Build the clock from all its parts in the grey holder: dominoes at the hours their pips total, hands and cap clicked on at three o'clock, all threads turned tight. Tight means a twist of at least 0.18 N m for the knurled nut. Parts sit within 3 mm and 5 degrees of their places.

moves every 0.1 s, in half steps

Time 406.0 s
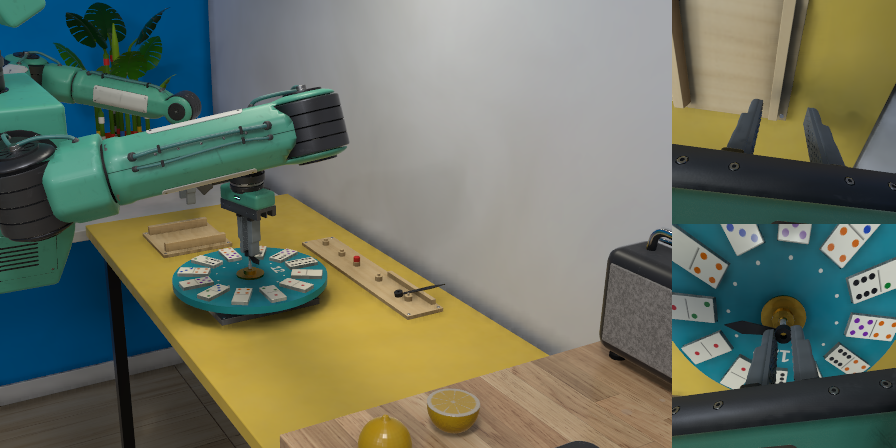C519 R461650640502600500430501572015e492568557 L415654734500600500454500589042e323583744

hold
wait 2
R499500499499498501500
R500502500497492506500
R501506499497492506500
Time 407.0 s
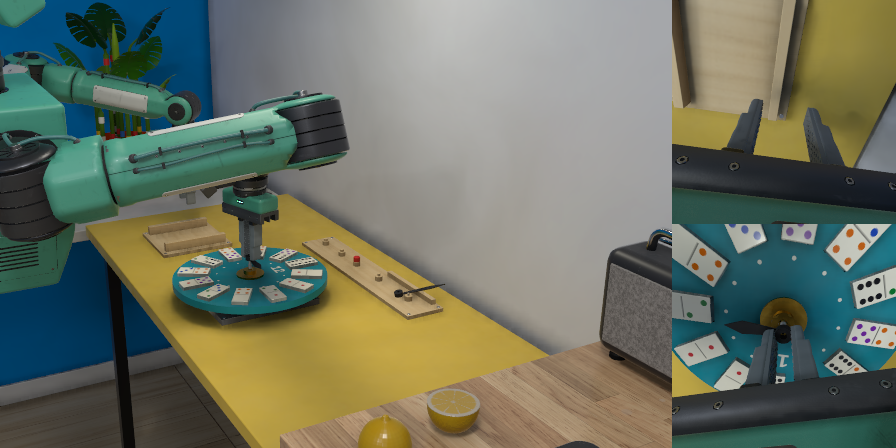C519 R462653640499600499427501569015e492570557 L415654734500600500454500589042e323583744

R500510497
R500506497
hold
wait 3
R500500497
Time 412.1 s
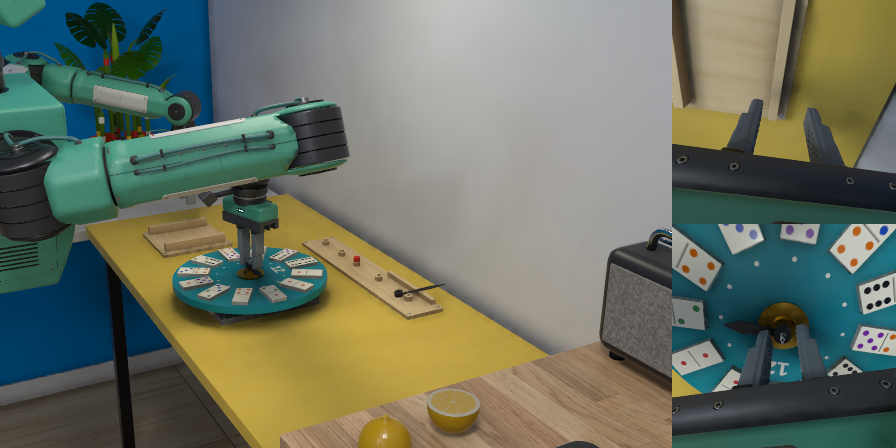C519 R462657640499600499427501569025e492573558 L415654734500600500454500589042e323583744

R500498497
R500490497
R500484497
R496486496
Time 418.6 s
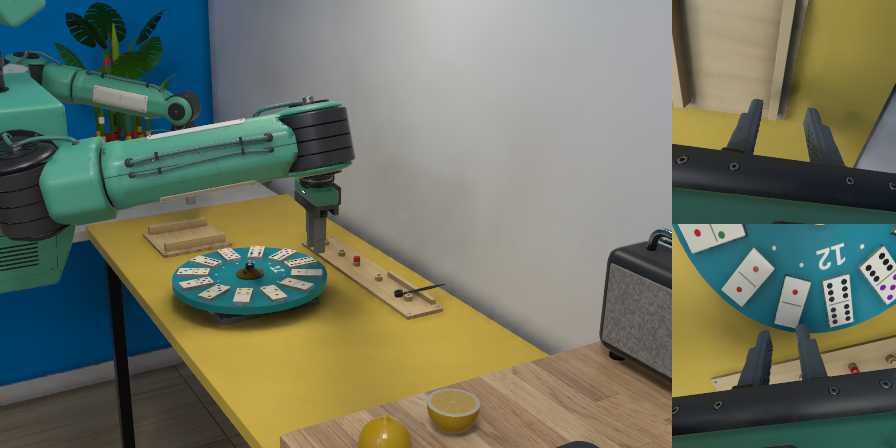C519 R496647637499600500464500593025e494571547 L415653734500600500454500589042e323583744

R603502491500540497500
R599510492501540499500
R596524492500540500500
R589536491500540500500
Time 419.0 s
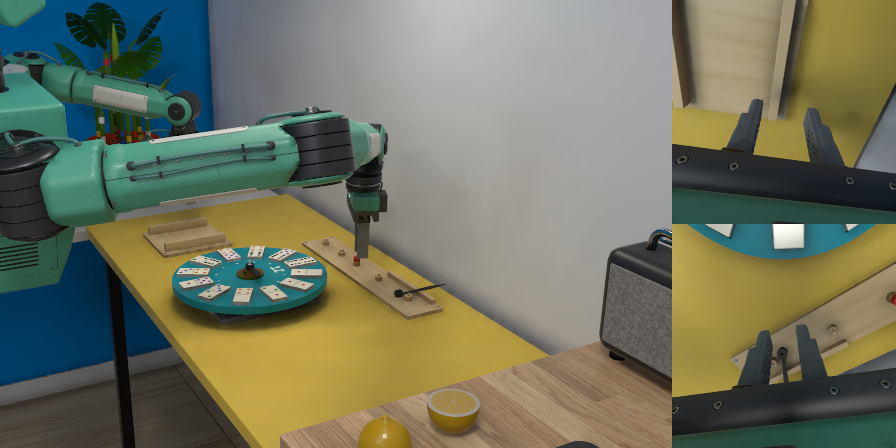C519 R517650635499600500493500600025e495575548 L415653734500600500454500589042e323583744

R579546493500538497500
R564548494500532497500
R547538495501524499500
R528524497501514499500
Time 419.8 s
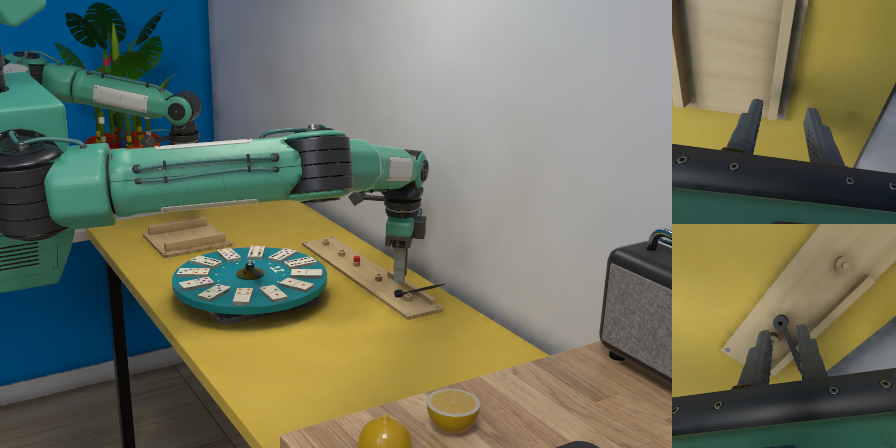C519 R534661634500600500520500598025e494582553 L415653734500600500454500589042e323583744

R497500497500502500500
hold
hold
R497504494506482494500
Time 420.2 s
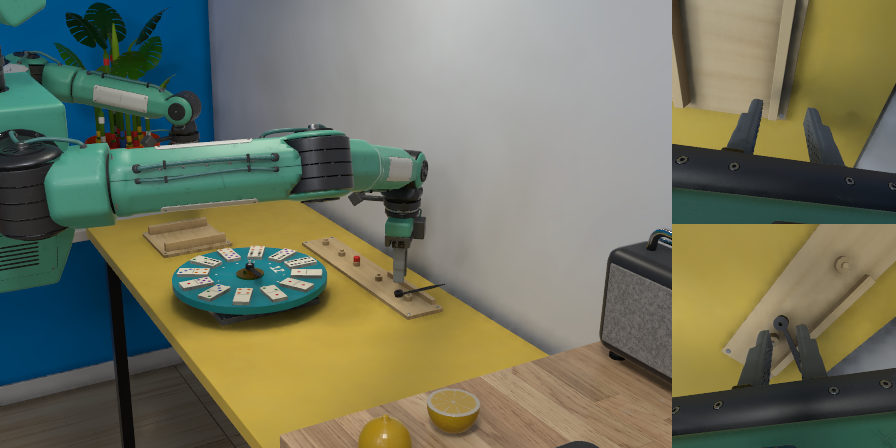C519 R533661634500600500521500598025e494582553 L415654734500600500454500589042e323583744

R493512493510466487500
R491514492511462486500
R493512493511468488500
R496514496508480494500
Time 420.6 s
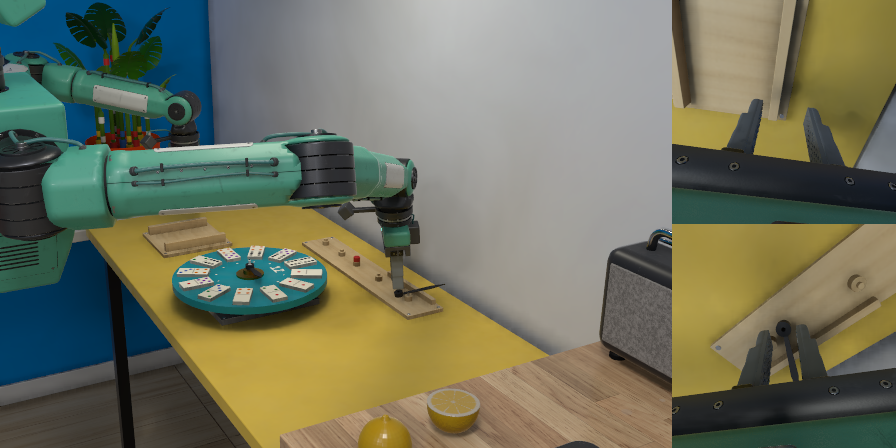C519 R532664633508599508496492600025e495582546 L415653734500600500454500589042e323583744

R499518499
R500520500
R500522500
R500514500
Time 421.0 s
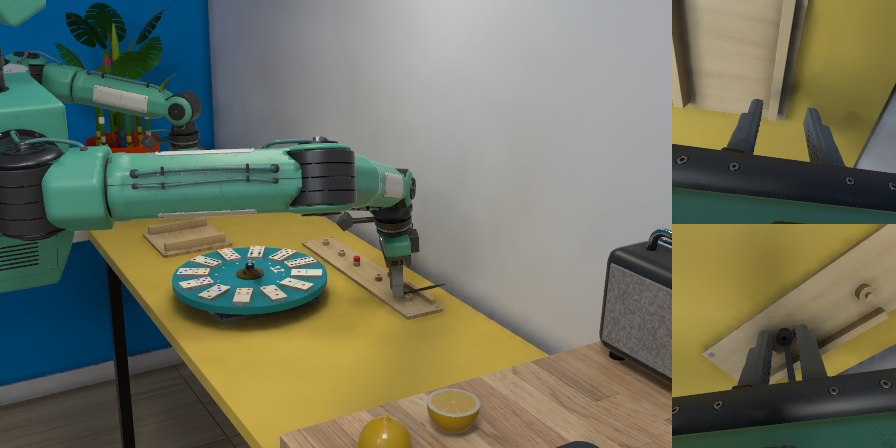C519 R532668633508599510492491599025e495585546 L415654734500600500454500589042e323583744

hold
hold
hold
R499498496500500500482
hold
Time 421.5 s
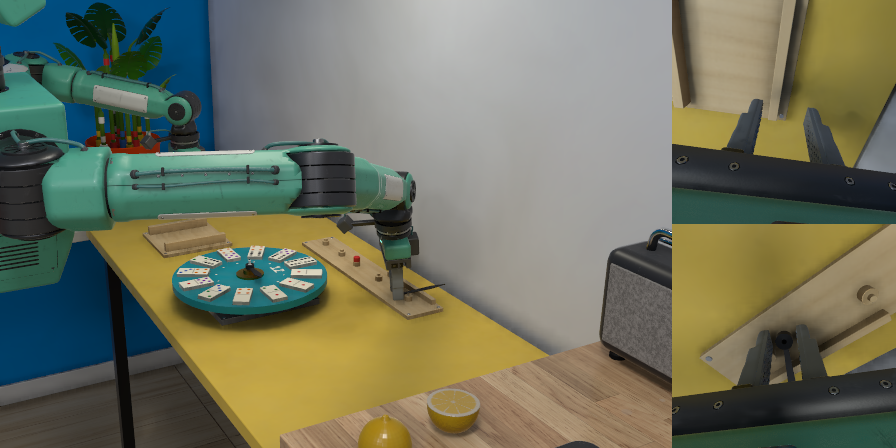C519 R532669633508599510493491599021e495586546 L415654734500600500454500589042e323583744

hold
R499498499
R499488499 L511496491
R497470497 L532492478
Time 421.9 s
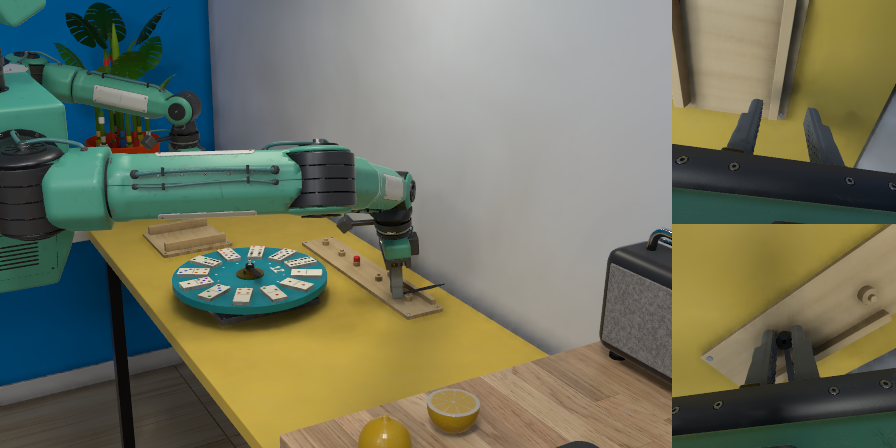C519 R532668633508599509492491599016e495585546 L416653734500600500454500589042e324583744

R483454495499498501500 L556490462500500500497
R459448497499492504500 L577494449
R436444503496486507500 L589496442
R424438504495484509500 L595496439e612492494
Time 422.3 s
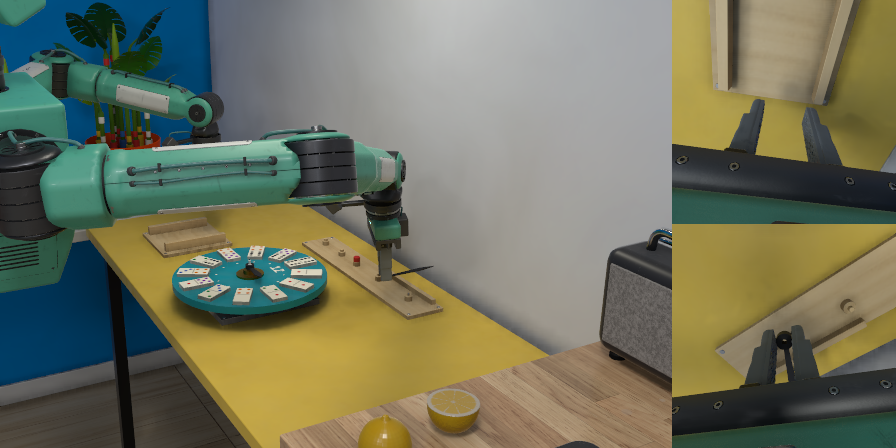C519 R524658633505600509487492599016e495579543 L431652724500600500454500589039e341582745

R415438505495484509500 L594498440501498499496e613492486
R408448503495482509500e496468504 L594498440e610496481
R400464503493482510500e496474510 L594496440e608498474
R394478506493482510500e498484517 L594496440e608500465
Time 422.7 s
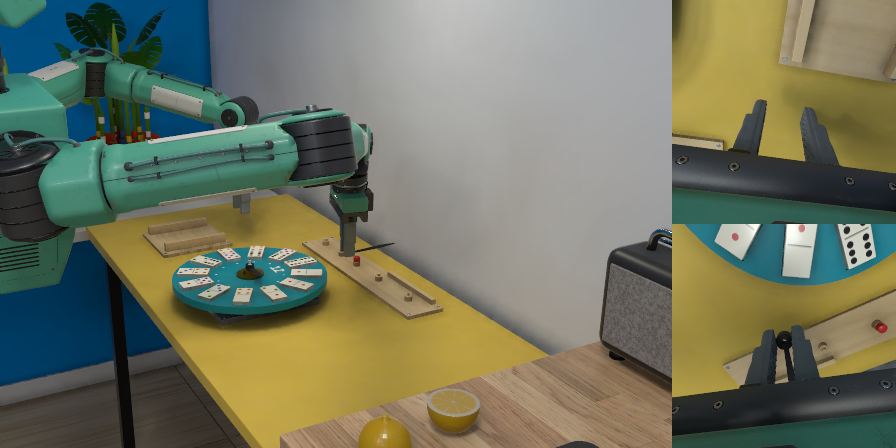C519 R505647635498600505475495597016e495572543 L451652712500600500453500588035e364580741

R393492505493482510500e496494521 L594498440500500500496e607504464
R393498508495482509500 L594498440e604502455
R391500506495484509500 L594498440
R393498505493484507500 L594496440
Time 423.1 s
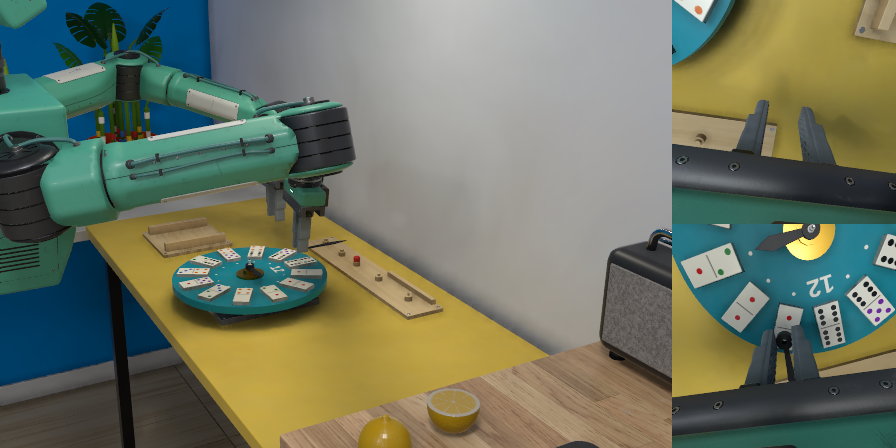C519 R483647637492600499463498593016e494571548 L471652699499600500453500588031e386581732

R397498506493484507500 L594496440501500499496
R403500506493484507500 L594496440
R422508503494486506500e492500537 L592500442e588510429
R455518501496492504500e496508524 L592502442500498497500e588510420
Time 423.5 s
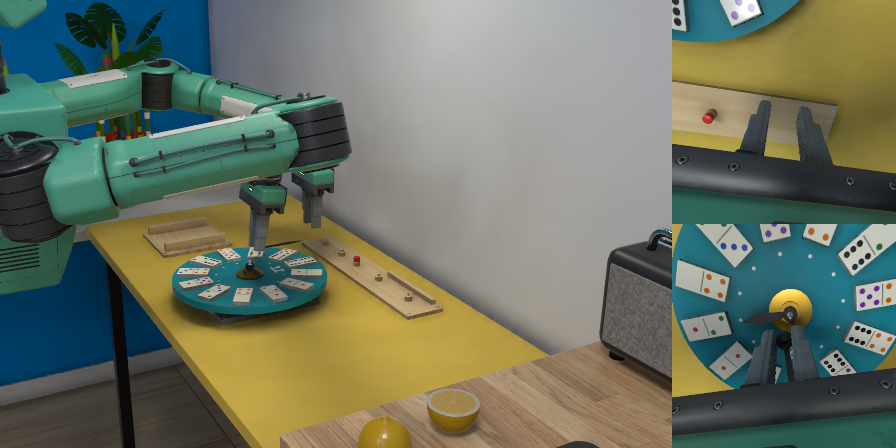C519 R463648638488599493453500588016e492570556 L491652687499600500453500588027e405583718

R479520499 L591508443500498497497e580518414
L585520446e576528409
L568528458
L548526471
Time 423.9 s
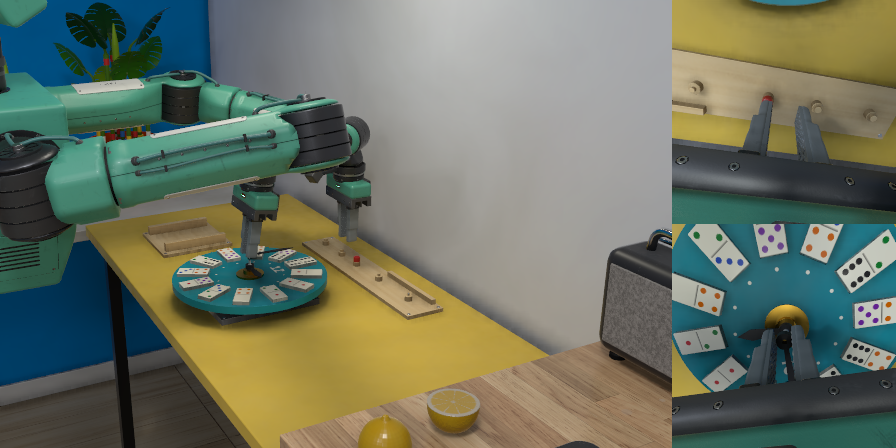C519 R461650638487599492452501588016e492572557 L509656675499600499452500588024e420587700

L525520485
L508508494
hold
hold
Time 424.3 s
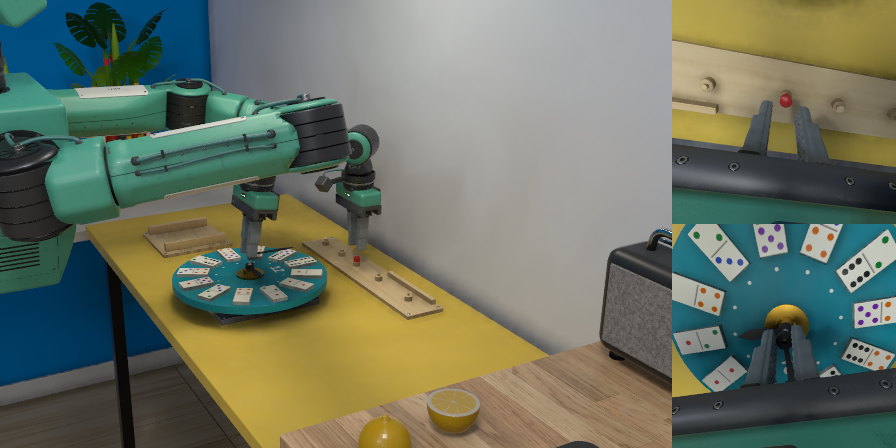C519 R461650638487599492452501588016e492571557 L513659673500600499452500588024e423589695

hold
hold
L496498501
R497500500
hold
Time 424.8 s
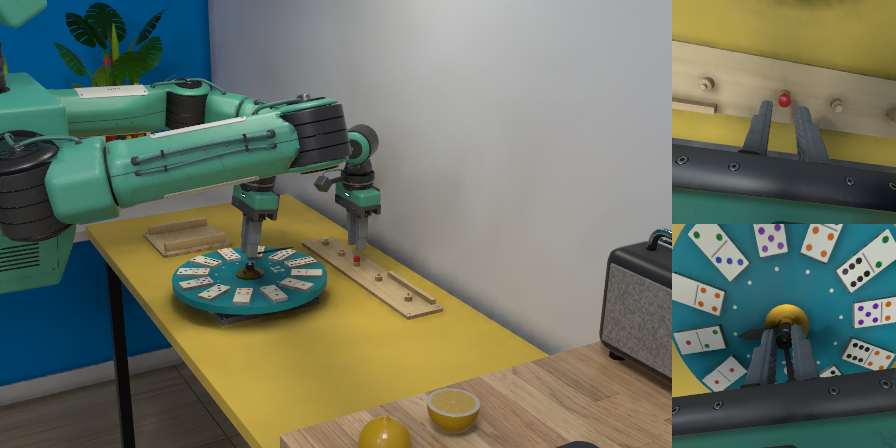C519 R461650639487599492452501588016e492572557 L513659673500600499452501588024e423589696

L497498500
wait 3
R497500500
R497504500
R497508500
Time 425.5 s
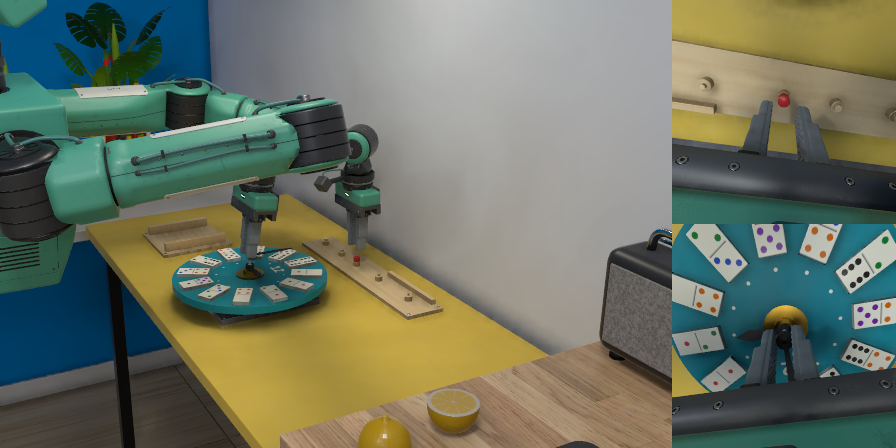C519 R460651639487599492452501588016e492572558 L513659674500600499452501588024e423589696

R499510499
R499510499
R499510499
R497510500
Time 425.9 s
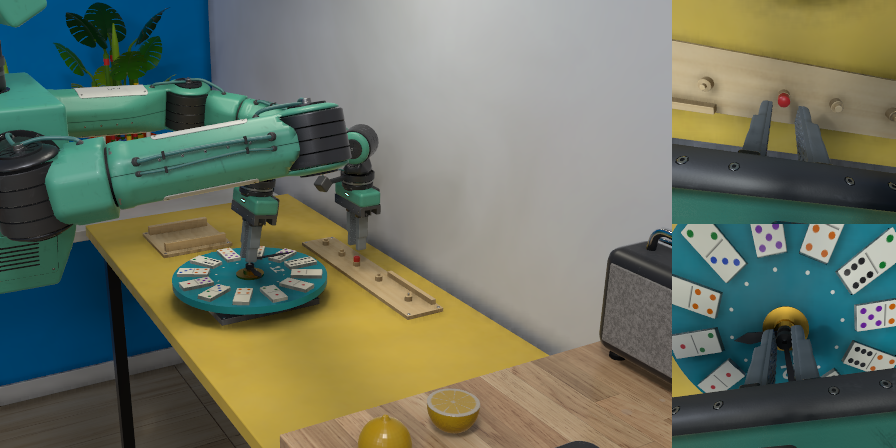C519 R460653639487599492452500588016e492573558 L513659674500600499452501588024e423589696

R499498499
hold
hold
hold
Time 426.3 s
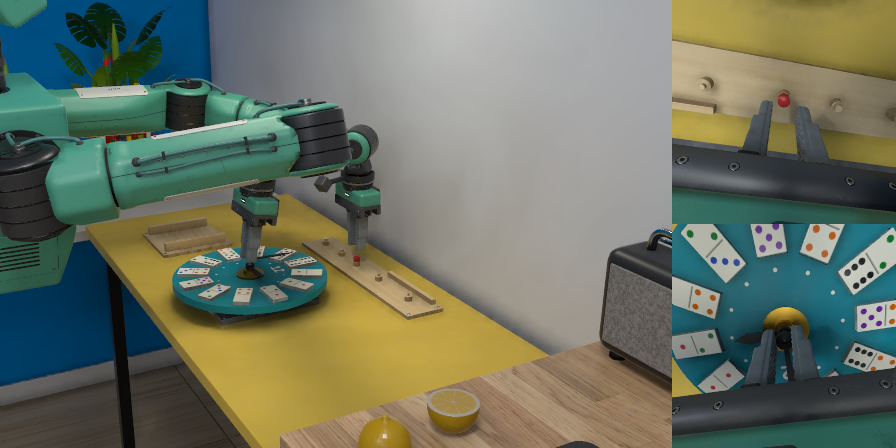C519 R460653639487599492452501588016e492573558 L513659674500600499452501588024e423590696

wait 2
R497500500
R497500500500498500500
hold
R497498500
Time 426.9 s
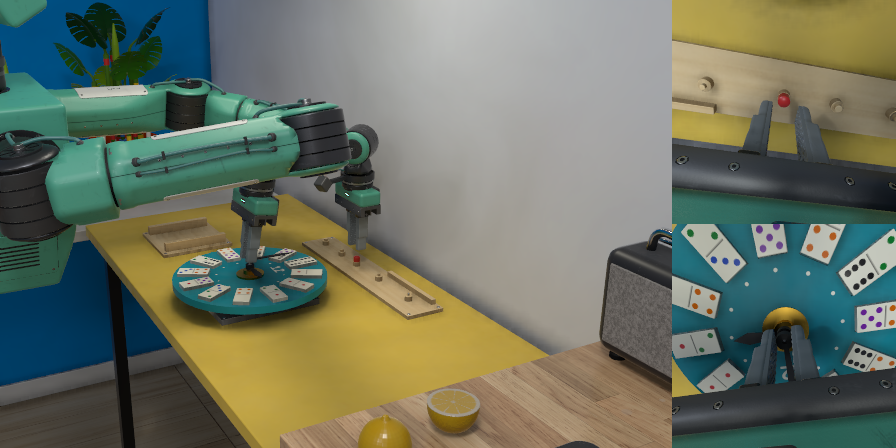C519 R460653639487599492451501587016e492573558 L513659674500600499452501588024e423589696

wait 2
R497498497
hold
R499498499
R500498500
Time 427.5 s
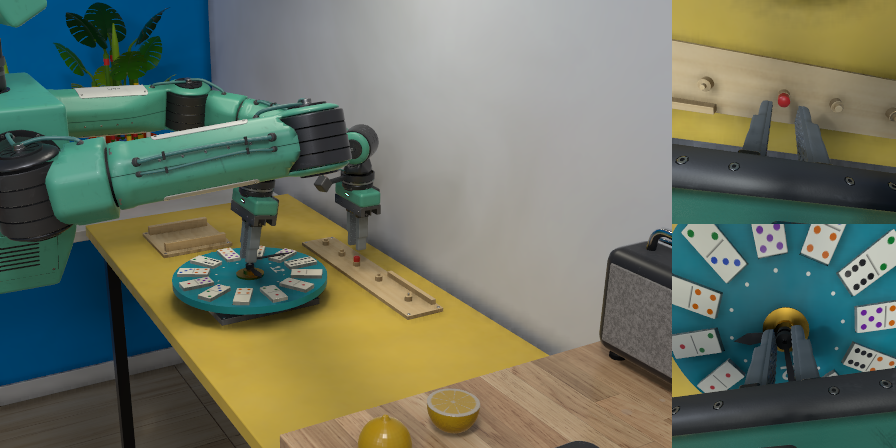C519 R460653639487599492451500587016e492573558 L513659674500600499452501588024e423589696

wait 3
R497498500
hold
hold
R499500499
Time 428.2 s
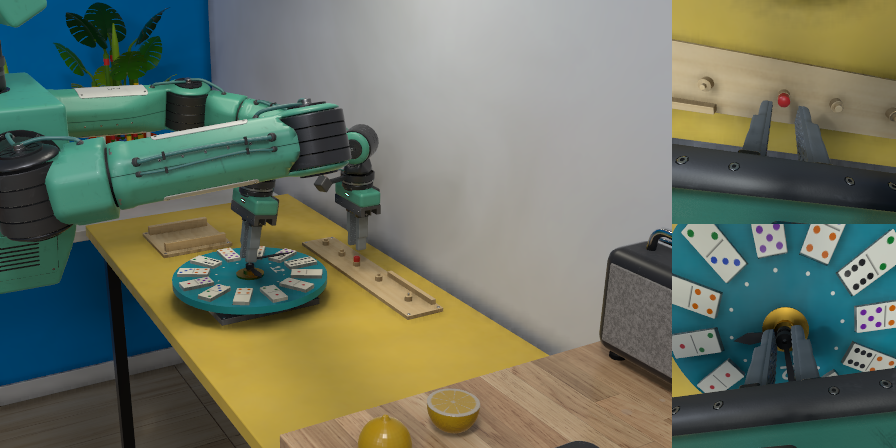C519 R460653639487599492451501587016e492573558 L513659674500600499452501588024e423589696

R499502499
hold
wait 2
R497500500
hold
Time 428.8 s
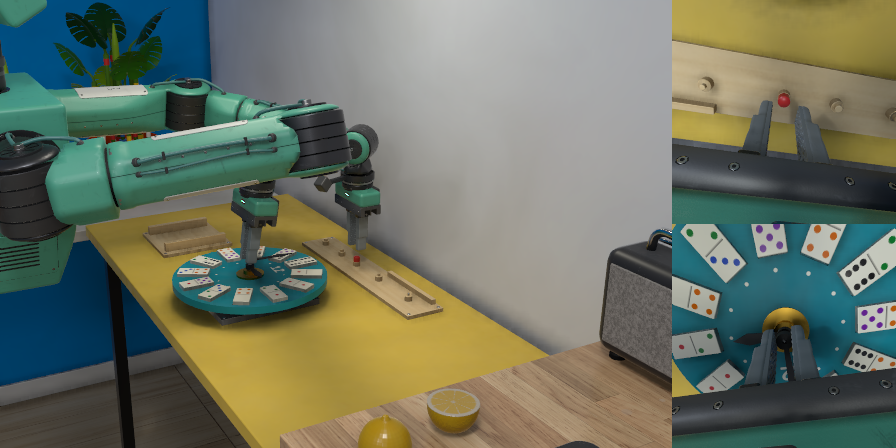C519 R460654639487599492451501587016e492574558 L513659674500600499452501588024e423589696

R499502499
R499504499
R499506499
hold
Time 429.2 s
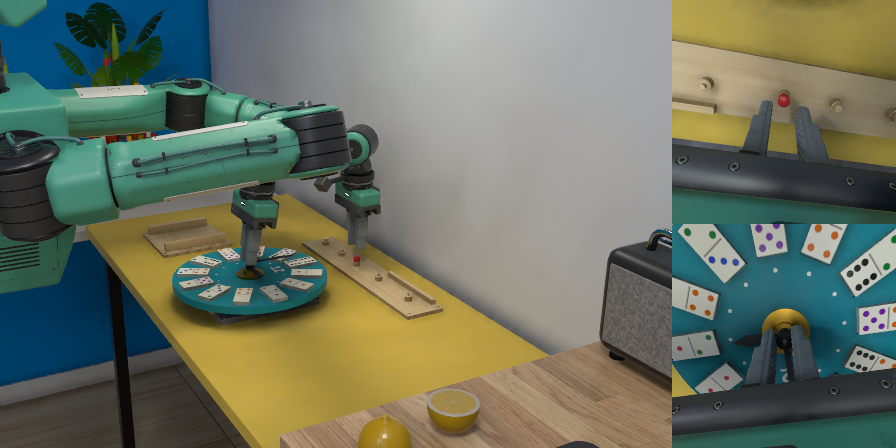C519 R460655639487599492451501587016e492574558 L513659674500600499452501588024e423589696

hold
hold
R500500500500500500510
R500498500500502500509
R497490500
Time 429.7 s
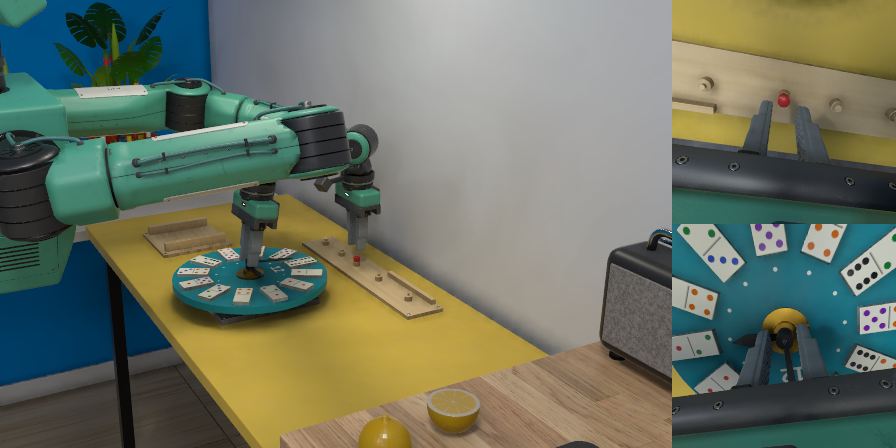C519 R461655639487599492452501588025e492574558 L513659674500600499452501588024e423589696

R497482500501500499500
R500486500505498491500
R500494500510500484500
R500498500511500483500
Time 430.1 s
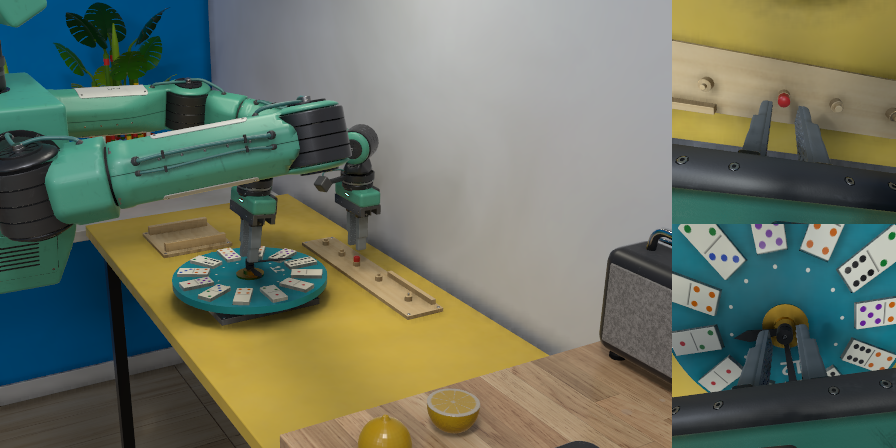C519 R461653639493600496452500588025e492572557 L513659674500600499452501588024e423589696

R501498501511500486519
R501498501505500491500
R499500499
hold
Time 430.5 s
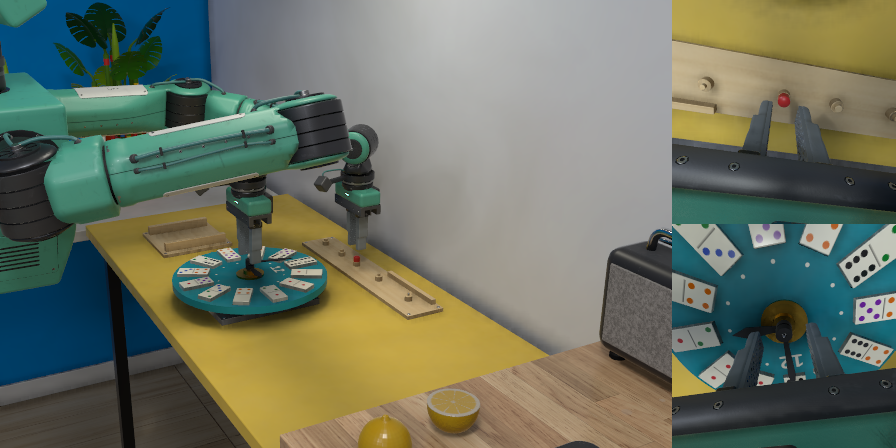C519 R461652639500600500452500587044e492570557 L513659674500600499452501588024e423589696

hold
hold
R497500500500500500465
hold
hold
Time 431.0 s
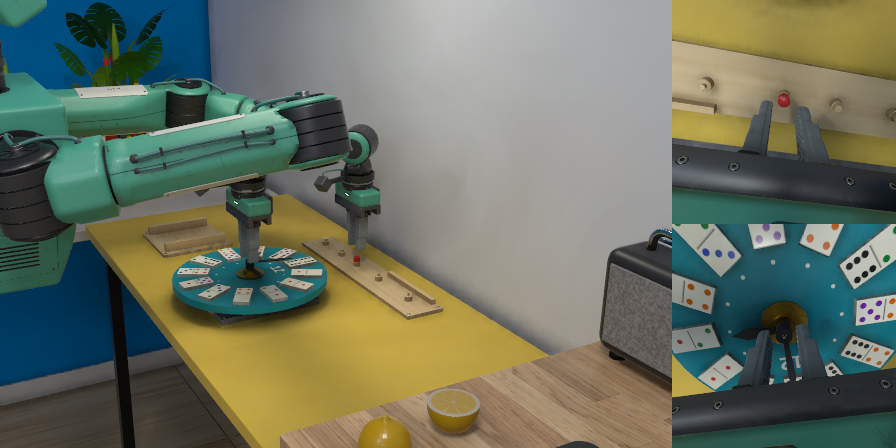C519 R461653639500600500452500588014e492570557 L513659674500600499452501588024e423589696

hold
R499502499
R499510499
R499516499
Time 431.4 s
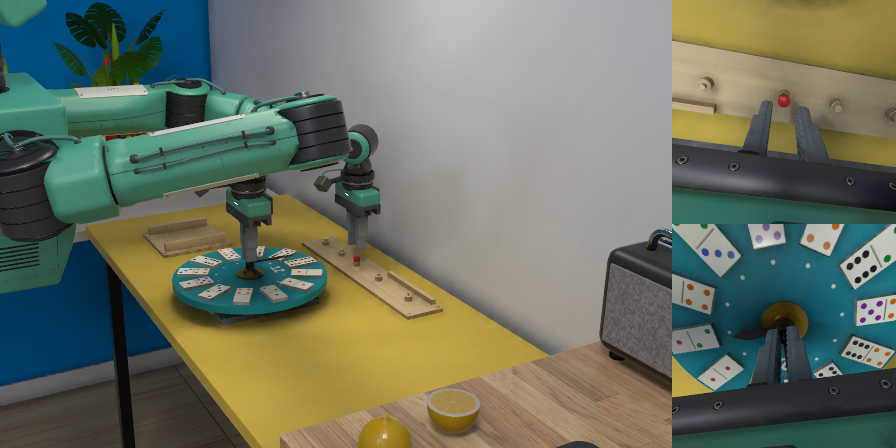C519 R461653639500600500452499587007e492570557 L513659674500600499452501588024e423589696

R499524499
R499528499
hold
hold
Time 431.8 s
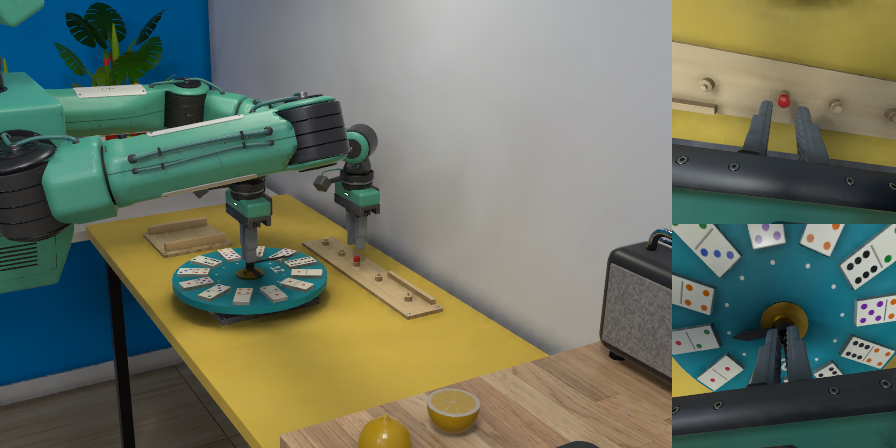C519 R461653639500600501452499588007e492571557 L512659673500600500452501588024e423590695

R500516500
R499504499
R499500499
R500496500500500500517e499494501
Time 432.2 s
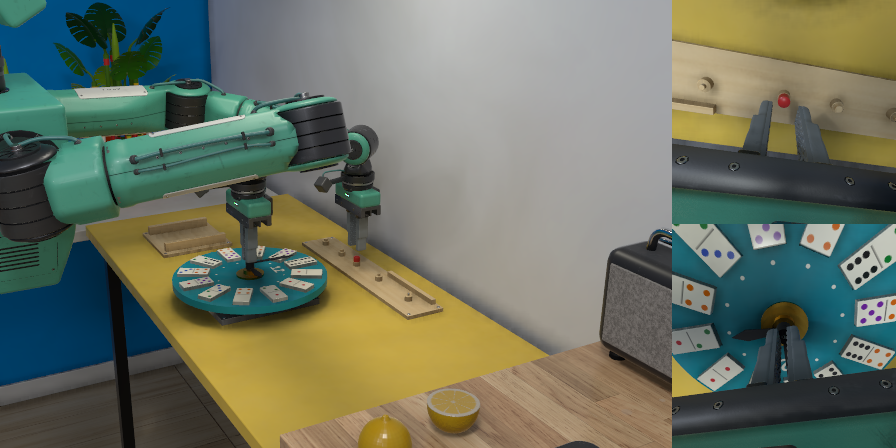C519 R461653639499600500452500587007e492571557 L513659674500600499452501588024e423590696

hold
R497496500
hold
hold
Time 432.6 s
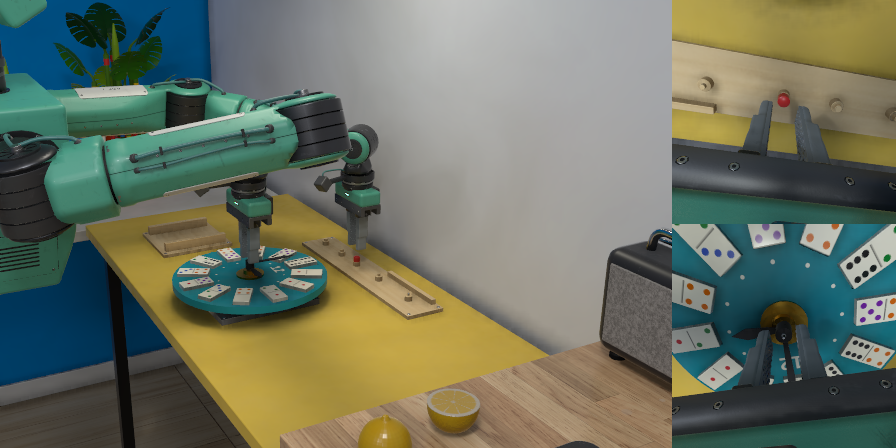C519 R461653639500600500452500587024e492570557 L513659674500600499452501588024e423590696

R499506499
R499512499
R499510499
R497504500
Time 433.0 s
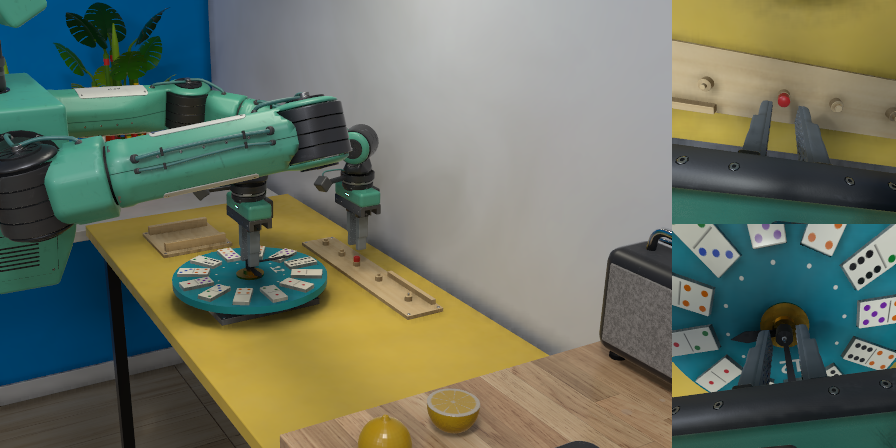C519 R461655639500600500452500587024e492571557 L513659674500600499452501588024e423590696

hold
hold
R499500499501500499476
hold
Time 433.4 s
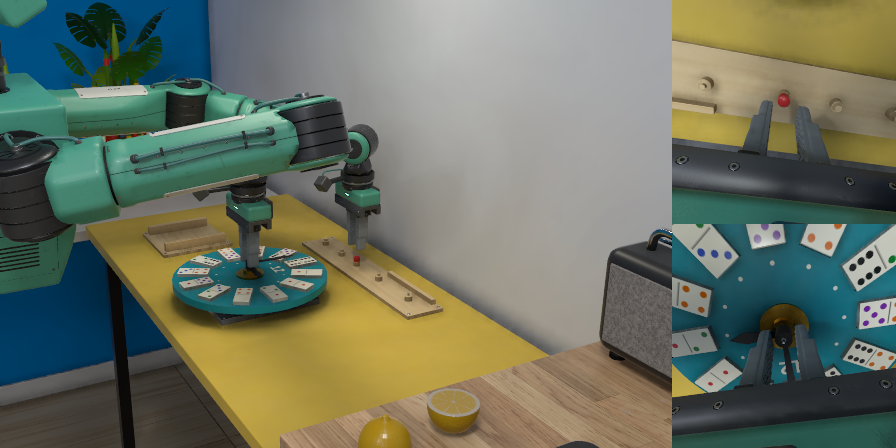C519 R461655639500600500452500587016e492571557 L513659674500600499452501588024e423590696

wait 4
R499498499
R499496499
R499494499
hold
hold
L496512499
L496528499
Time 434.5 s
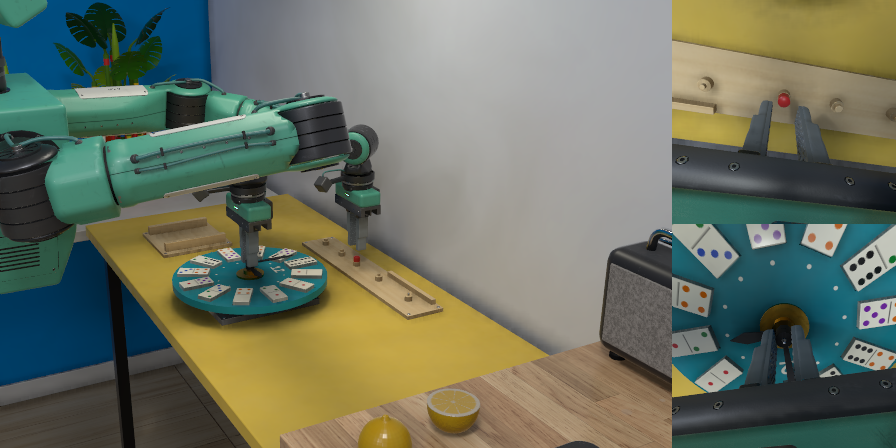C519 R461655639500600500452500587016e492571557 L513660674500600499452501588024e423590696

L497536500
L499530499
R499494501500500500500 L499516499
hold
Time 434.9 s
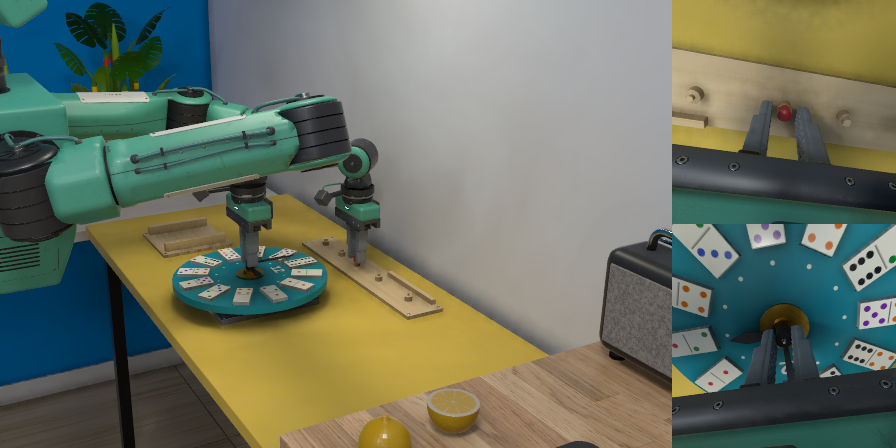C519 R461655639500600500452500587016e492571557 L513667673500600499452501588024e423594695

L497498500
hold
R499498499
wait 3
R497498500500500500510 L497498500500500500476
R497498500500500500509
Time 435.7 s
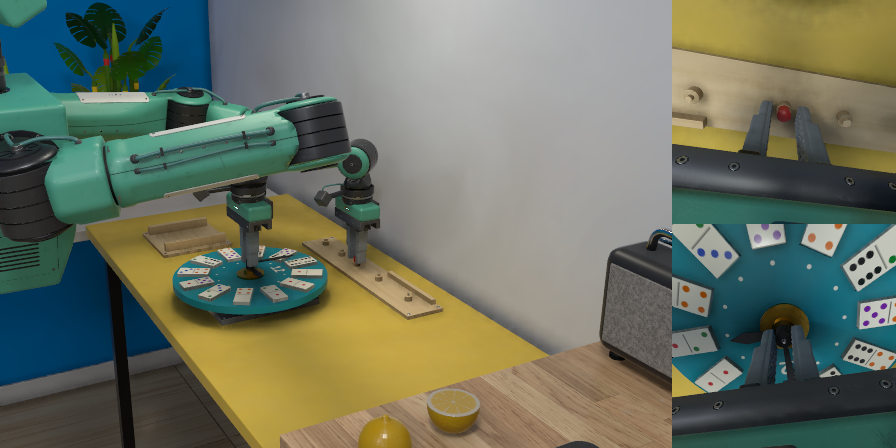C519 R461655639500600500452500587017e492571557 L513667674500600499452501588016e423594695

hold
hold
R499498499
R499482499 L499498499
R500460497
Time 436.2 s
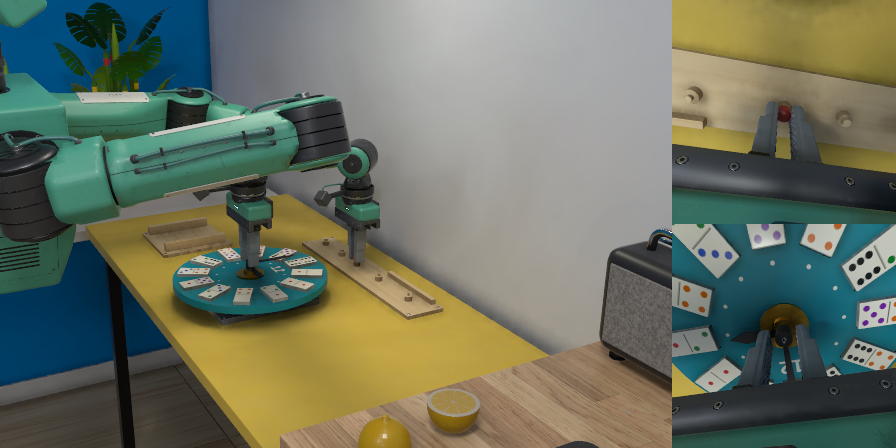C519 R461655639500600500452500587025e492570557 L513667674500600499452501588013e423594695

R511456477 L499482499
R529466453 L496464499
R545480430 L479450488500506500500
R552490417e508494408 L457446473500514500500
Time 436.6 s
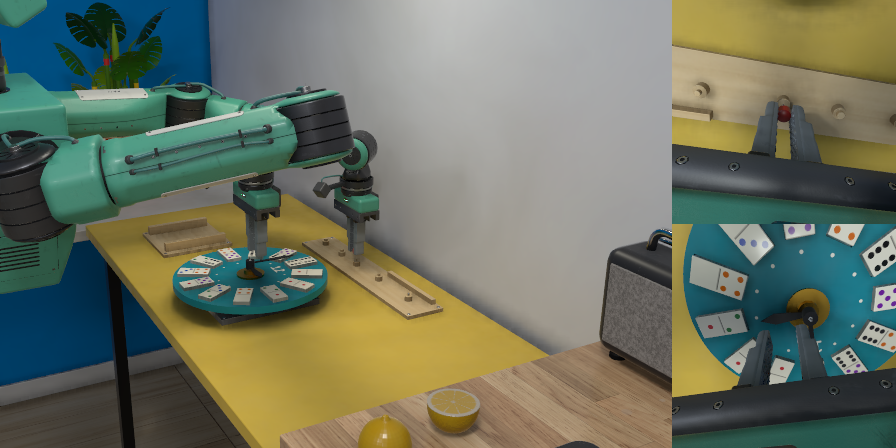C519 R467647631500600501452499587025e493567546 L511661673500600499454501589013e422591697

R555496411 L440440462500518500500
R556498413 L428438453499522501500e468458542
R556500413 L420446448499524501500
R556500413 L414462445499524501500
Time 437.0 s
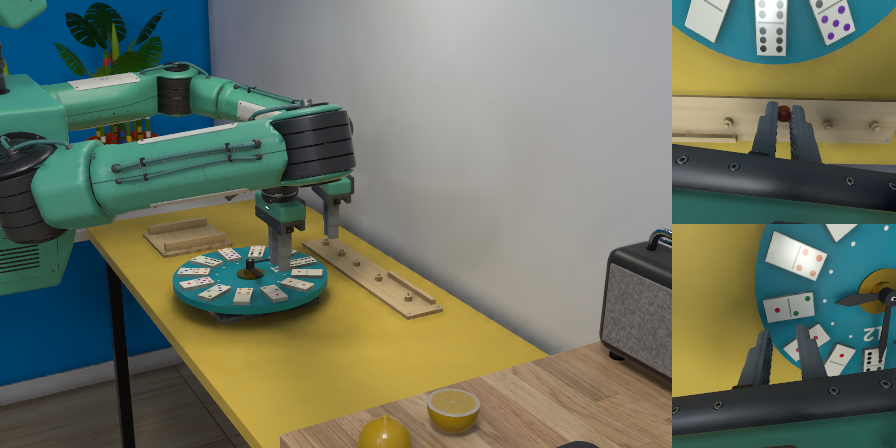C519 R479647612499600501451499587025e493568523 L497649664501600500468500595013e415582707

R556500413e485504408 L410478441499524501500
R556504413 L407492441499524501500
R552514420 L405498440499522501500e479490522
R547526428 L407502441499522501500
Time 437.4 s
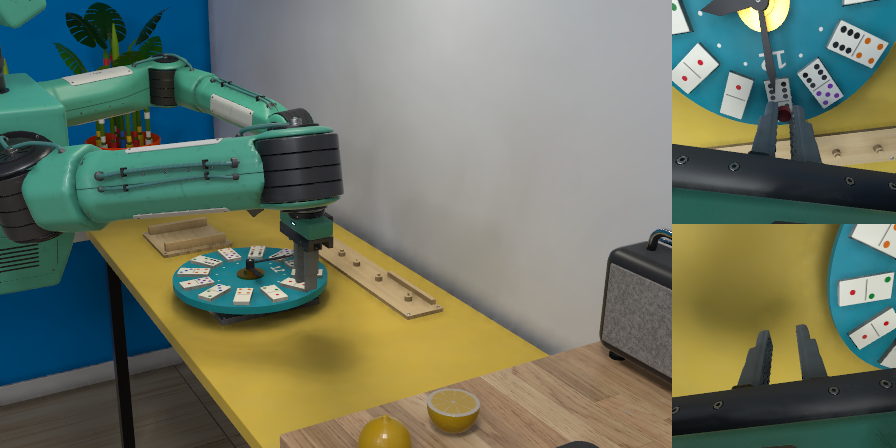C519 R491648593499600501451499587025e490570504 L478646651501600499485501599013e409579713

R536528446 L410500444499522501500
R523524464 L415502447499520501500
R510514481 L437512462499516501500
R503506494 L464524479
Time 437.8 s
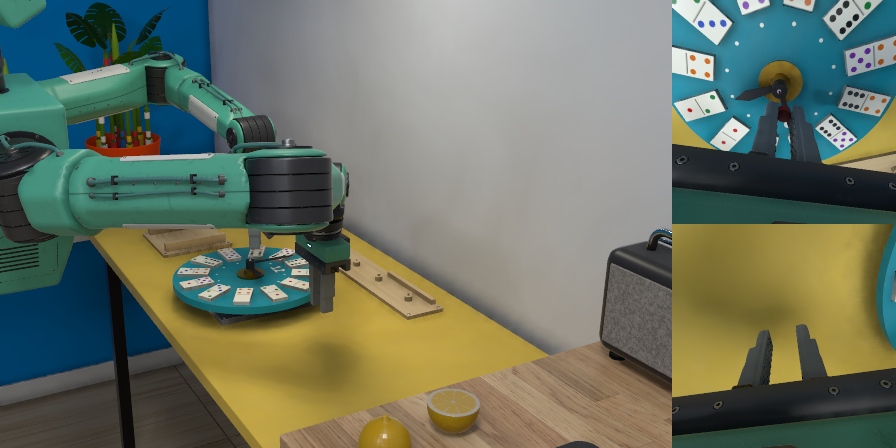C519 R496654584499600501451499587025e487573496 L462647641501600499499501600013e407579716

R500500500 L486520492499504501500
hold
L496500499
hold
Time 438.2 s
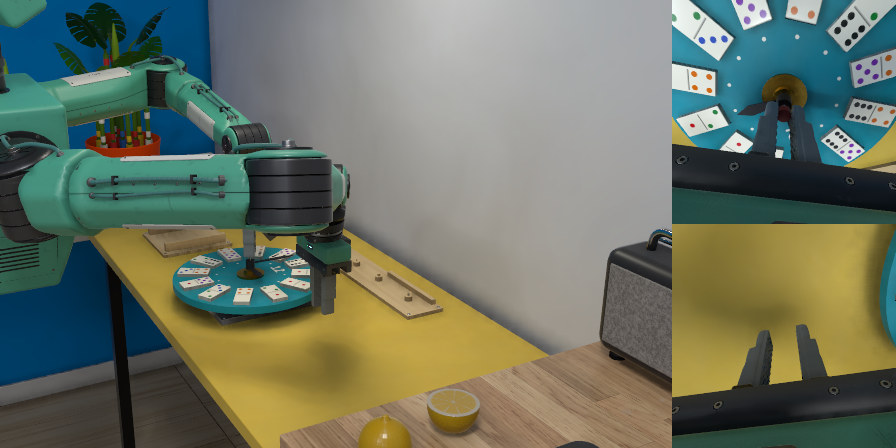C519 R497654584499600500452499587025e487574496 L460650640500600499501501600013e407581715

L497498500
hold
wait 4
R496496501
hold
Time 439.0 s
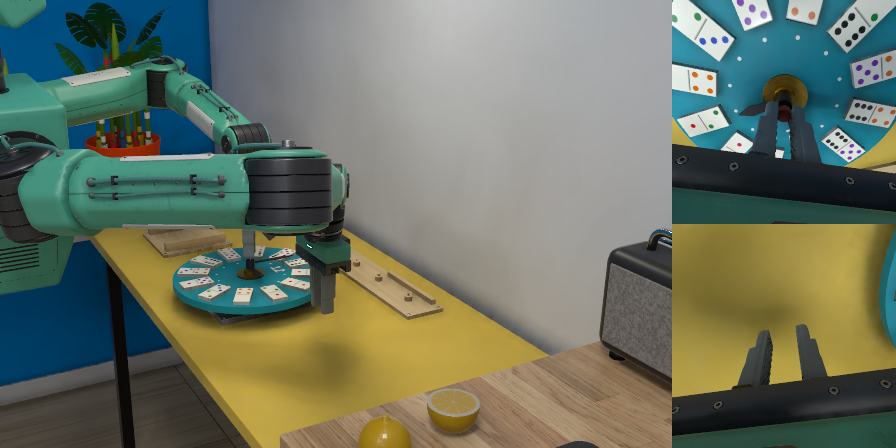C519 R497654584499600500452499587025e487573496 L460650639500600499501501600013e407581715

R496498501
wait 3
L499500501
L499504501
L497506500
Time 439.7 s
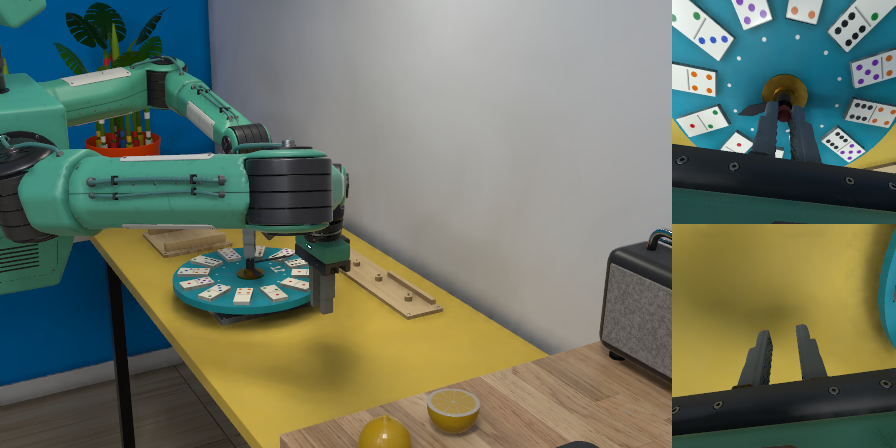C519 R496654584499600500452499587025e487573496 L460651640500600499501501600013e407581715

L497504500
L497504500
L499504501e501498499
L499504501
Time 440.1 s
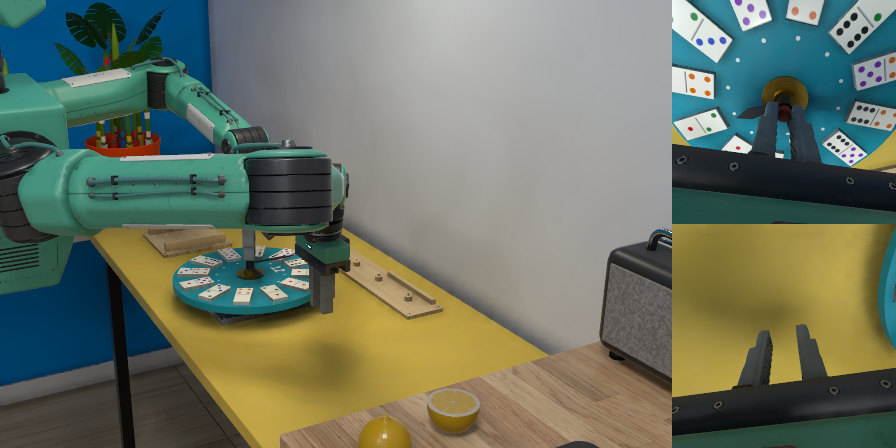C519 R496654584499600500452500587025e487573496 L460652639500600499501501600013e408581715

hold
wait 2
L497504500
L497510500
L497514500
